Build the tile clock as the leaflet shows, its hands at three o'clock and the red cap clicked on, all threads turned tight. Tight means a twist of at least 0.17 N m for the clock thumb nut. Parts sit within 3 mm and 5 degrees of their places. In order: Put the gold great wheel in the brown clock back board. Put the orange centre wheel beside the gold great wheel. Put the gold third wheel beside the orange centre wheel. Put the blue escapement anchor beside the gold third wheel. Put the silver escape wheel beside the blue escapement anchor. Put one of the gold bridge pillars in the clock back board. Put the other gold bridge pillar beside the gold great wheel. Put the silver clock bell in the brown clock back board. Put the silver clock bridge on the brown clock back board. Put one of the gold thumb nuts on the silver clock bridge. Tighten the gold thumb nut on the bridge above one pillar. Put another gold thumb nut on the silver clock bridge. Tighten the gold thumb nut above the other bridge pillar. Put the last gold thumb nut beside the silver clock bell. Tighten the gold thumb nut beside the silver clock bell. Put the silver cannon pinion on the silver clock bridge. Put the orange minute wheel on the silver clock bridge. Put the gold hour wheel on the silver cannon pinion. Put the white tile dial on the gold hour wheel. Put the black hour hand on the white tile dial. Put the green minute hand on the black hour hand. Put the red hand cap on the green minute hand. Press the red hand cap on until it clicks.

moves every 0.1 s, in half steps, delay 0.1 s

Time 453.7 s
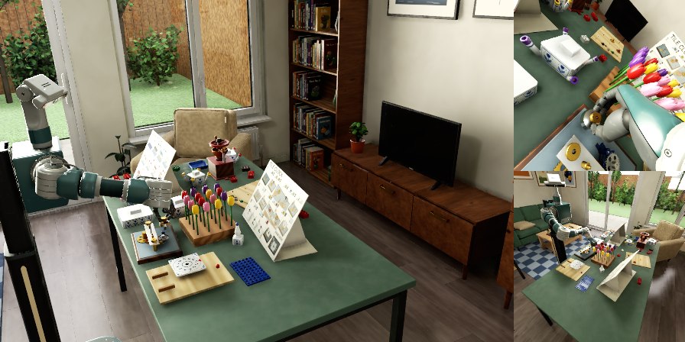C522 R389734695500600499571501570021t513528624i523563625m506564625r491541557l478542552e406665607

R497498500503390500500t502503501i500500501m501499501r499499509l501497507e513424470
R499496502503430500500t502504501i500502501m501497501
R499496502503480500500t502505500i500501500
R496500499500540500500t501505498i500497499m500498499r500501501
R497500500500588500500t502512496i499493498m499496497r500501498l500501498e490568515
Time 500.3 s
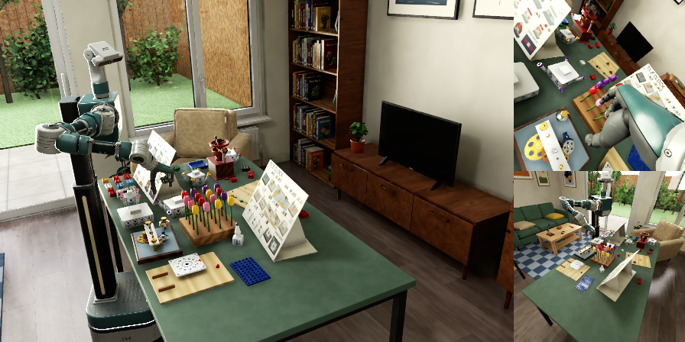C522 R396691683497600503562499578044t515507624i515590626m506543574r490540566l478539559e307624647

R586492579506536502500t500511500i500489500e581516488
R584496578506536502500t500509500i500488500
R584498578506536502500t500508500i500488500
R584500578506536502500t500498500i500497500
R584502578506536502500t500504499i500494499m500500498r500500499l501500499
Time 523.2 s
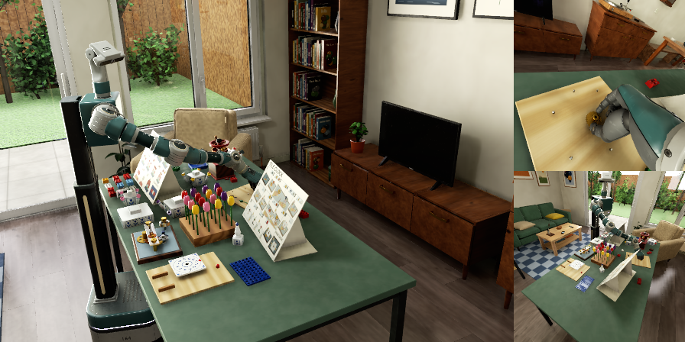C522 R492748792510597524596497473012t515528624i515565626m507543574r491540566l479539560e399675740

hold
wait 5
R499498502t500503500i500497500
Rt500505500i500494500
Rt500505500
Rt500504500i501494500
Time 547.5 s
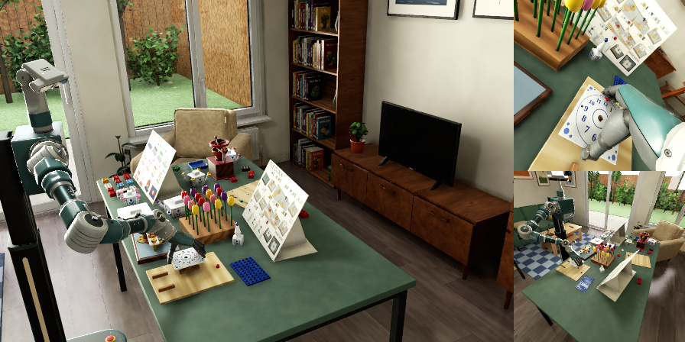C522 R423739624502600499590499544096t516483620i521611622m504608624r488609621l472603603e368662542

R481398521
R464414538
R446438557500502500500
R431466571t496509501
R426486578500502500500e534540546
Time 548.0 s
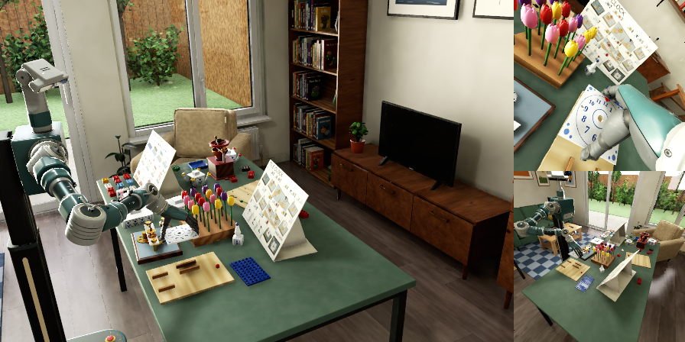C522 R416716631502600499590498543096t515483620i521611622m504608625r488609621l472603603e370657541

R424496578500502500500
R424498578502502501500
R422498580502502501500
R424500578500502500500
R424500578500502500500e525560598
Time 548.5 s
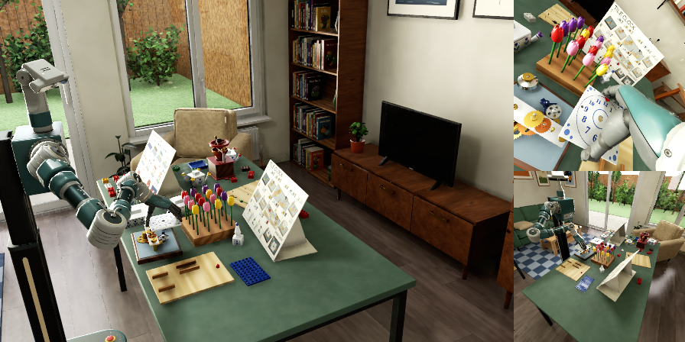C522 R398714651502600500591498541096t514483620i521610622m504608625r488608621l472603603e379671558

R424504578500502500500e517556602
R434516566500502500500e504552588
R451536549t498509502e492544558
R472544527e487528525
R485536511e489514505
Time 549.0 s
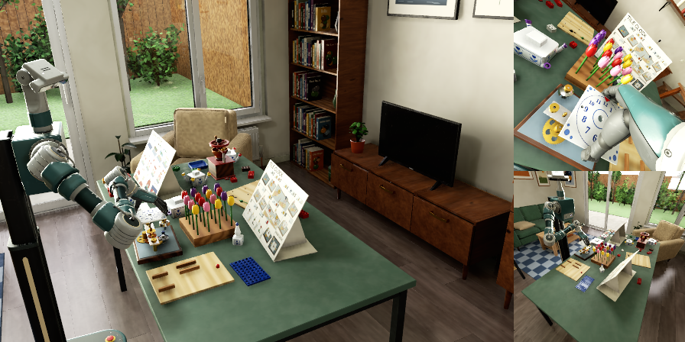C522 R381718669502600500592498539096t514483620i521610622m504608625r488608621l472603603e381685581

R495522504
hold
hold
hold
R497498500
hold
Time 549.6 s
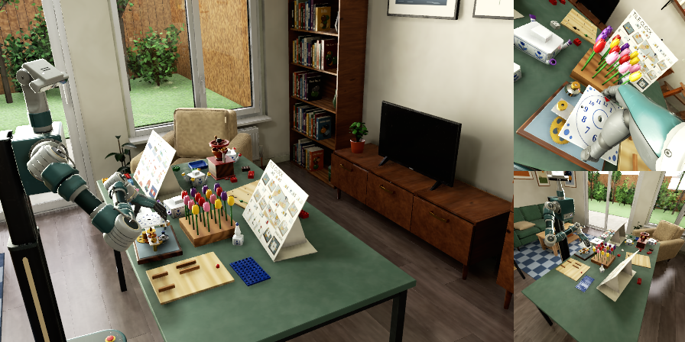C522 R379724670502600500592498539096t515482620i521610622m504608625r488608621l472603603e380688582

hold
R497504500500502500500t499510502
R497512500
R499524502502504501500
R499530502
R499528502502502501500
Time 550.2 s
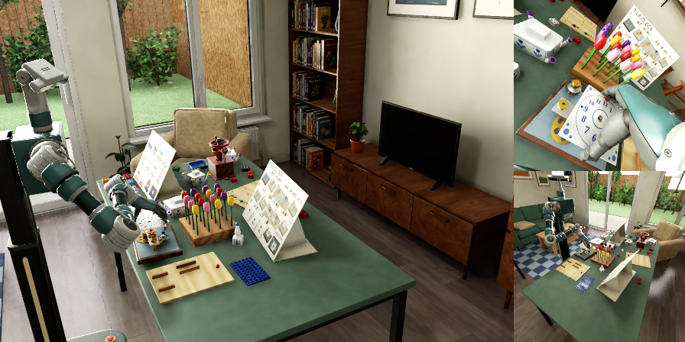C522 R380727670501600501593498537096t516482620i521610622m504608625r488608621l472603603e379689581

R497518500502502501500
R499508502
hold
hold
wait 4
R496502502498498499500
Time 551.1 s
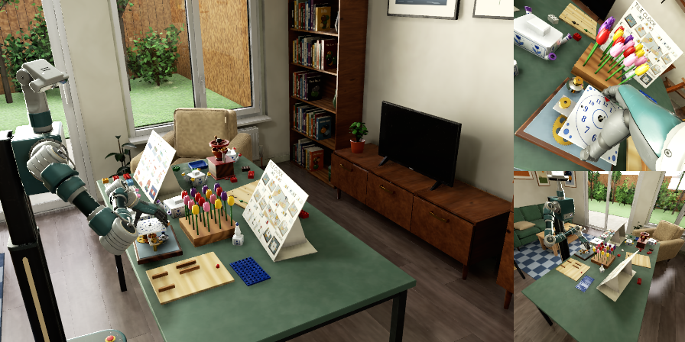C522 R380731670501600502593499536096t516482620i521610622m504608625r488608621l472603603e377690580

R496506502
R497510500
R497510500
R497506500t497510502m500491501
hold
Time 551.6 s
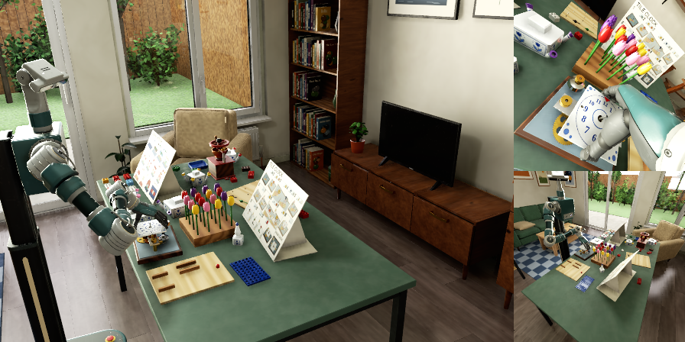C522 R380733670501600501593498537096t516482620i521610622m504608625r488608621l472603603e377690580

hold
R497504500
hold
R497504500
hold
hold
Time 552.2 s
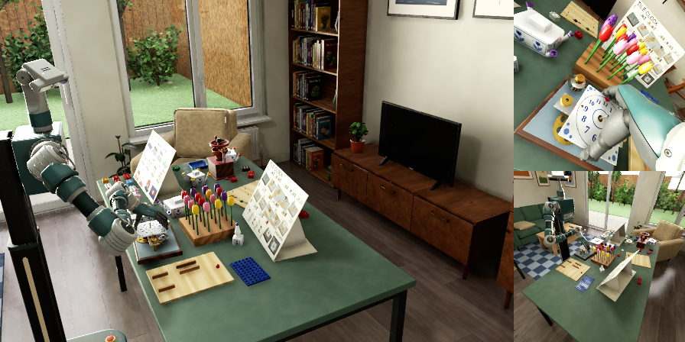C522 R380734670501600501593499537096t516483620i521610622m504607625r488608621l472603603e376691580

hold
R497502500
R497504500
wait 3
R497500500t498505501i500495502m500496501r500496501
Rt500499500i500499500m500500501r500500501
Rt500499499i500501499m500501499r500501500l500501500
Rt500498499i500501499m500501499r500501499l500501499
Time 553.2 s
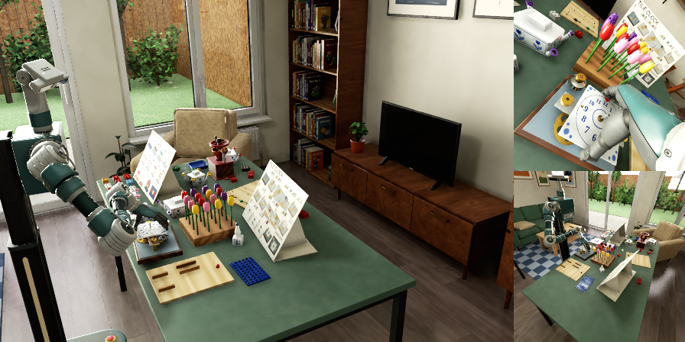C522 R380735670501600501593499537096t516482620i521611622m504609625r488609621l472603603e376691580

Rt500498499i500502499m500502498r500502498l500503498
Rt499498498i500503498m500502498r500503498
Rt499498499i500503498m500503498r500503498
Rt500501500l499504498
Rt502501500m500503498r500503498l500504497
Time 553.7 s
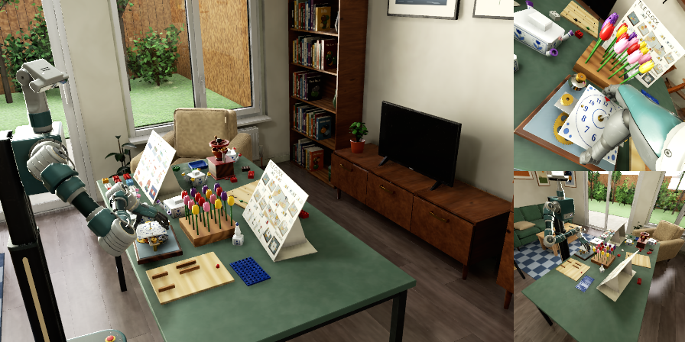C522 R380735670501600501593499537096t515478617i521614619m504612622r488613619l472603603e376691580

Rt500501500m500503498r500504497l500508494
Rt499499500r500503498l500507495
Rl500505496
hold
hold
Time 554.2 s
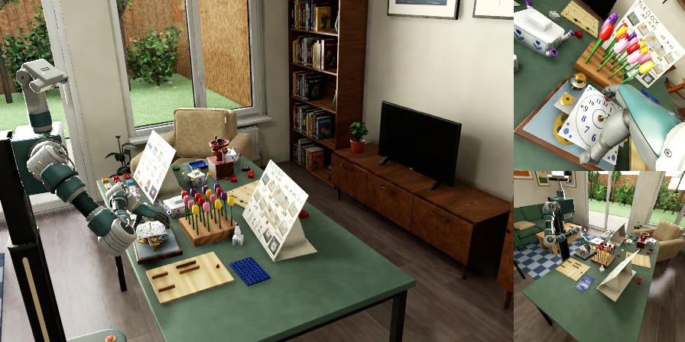C522 R380735670501600501593499537096t515479618i521615618m504616620r488617616l472613596e376691580

R496492502
R496482502l499503497
R499460502e517486504
R499438502e523480509
R499414502e527476514
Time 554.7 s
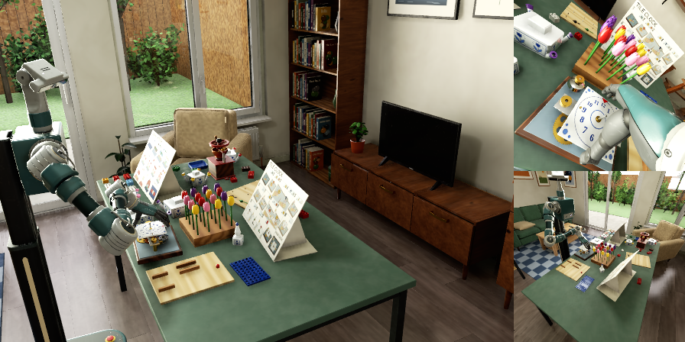C522 R380731670501600501593498537096t515478618i521615618m504616620r488617616l472610598e377690580

R499400502e530474523
R499390502e534472531
R500390500e536470535
R515396493500500500500e533462518
R536406484502500501500e532446488
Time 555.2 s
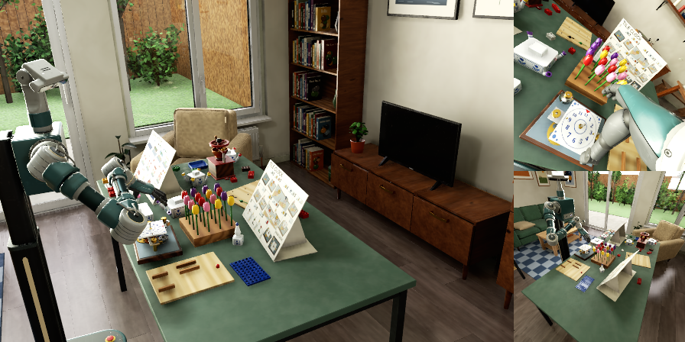C522 R380705670501600502593498537096t515478618i521615618m504616620r488617616l472611598e385683587

R562434470505500503500e525430439
R583466458509502504500e504436400
R596488450509502504500
R599496449509502504500
R598500454509502504500e462480418
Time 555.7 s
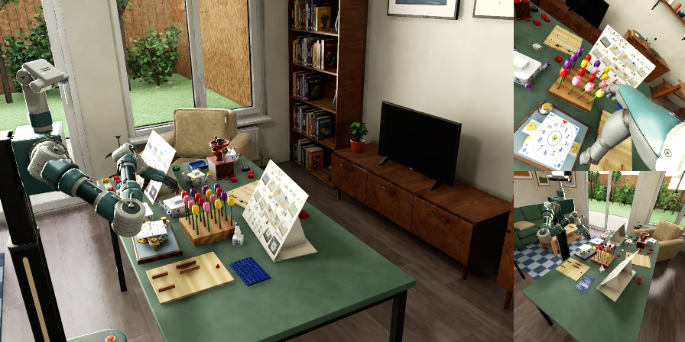C522 R397691662498600507593499536096t515478618i521615618m504616620r488617616l472611598e389669572

R598500454509502504500
R589502457510502502500
R578504462509504501500
R550512474
R524516490
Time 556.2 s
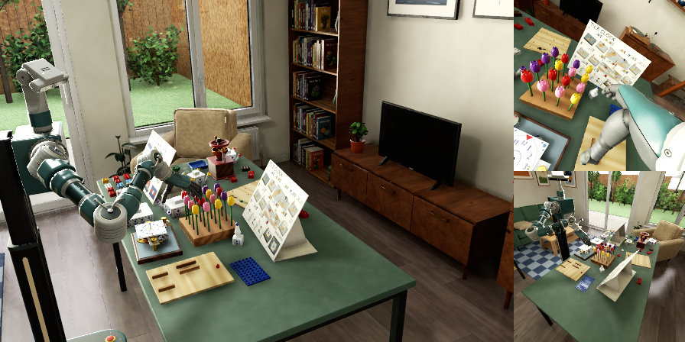C522 R421691650494599515594500535096t515478618i521616618m504616620r488617616l472611598e381664555

R506514499500500500500
hold
R496502499
hold
hold
